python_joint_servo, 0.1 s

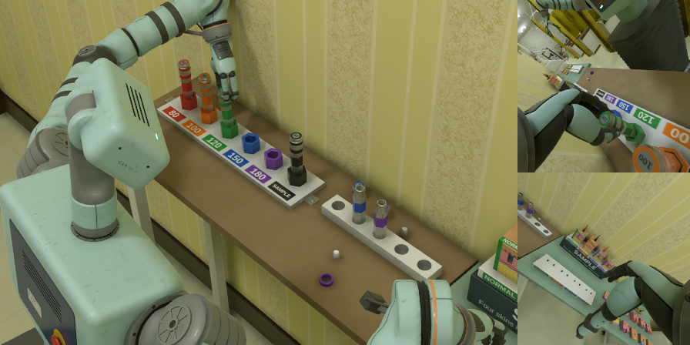R joints 129 134 -83 118 139 -107 47, 317 -471 329, 0 0 -100, 100 0 0, 81, tips 13 -10 103, 18 89 104, 3 90 105. L joints 66 69 -41 56 164 -130 -48, 520 410 122, 0 -1 -100, 20 98 -1, 22, tips 15 -21 105, 20 -58 106, 4 -53 105. Torso joints 223. Base. Camera -213 -875 1237, 39 63 -67, 82 -57 -5
right.servo_j([2.247, 2.346, -1.445, 2.053, 2.432, -1.866, 0.815])
right.gripper.move(0.081)
right.move_thumb(0.013, -0.010, 0.103)
right.move_index(0.018, 0.089, 0.104)
right.move_middle(0.003, 0.090, 0.105)
left.servo_j([1.154, 1.210, -0.713, 0.984, 2.856, -2.276, -0.839])
left.gripper.move(0.022)
left.move_thumb(0.015, -0.021, 0.105)
left.move_index(0.020, -0.058, 0.106)
left.move_middle(0.004, -0.053, 0.105)
torso.move(0.223)
base.move(0.000, 0.000, 0.000)

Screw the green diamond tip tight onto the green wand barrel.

right.servo_j([2.247, 2.345, -1.447, 2.052, 2.431, -1.865, 0.814])
left.servo_j([1.155, 1.213, -0.715, 0.989, 2.857, -2.277, -0.833])
left.gripper.move(0.025)
left.move_thumb(0.015, -0.020, 0.105)
left.move_index(0.021, -0.059, 0.106)
left.move_middle(0.004, -0.054, 0.105)
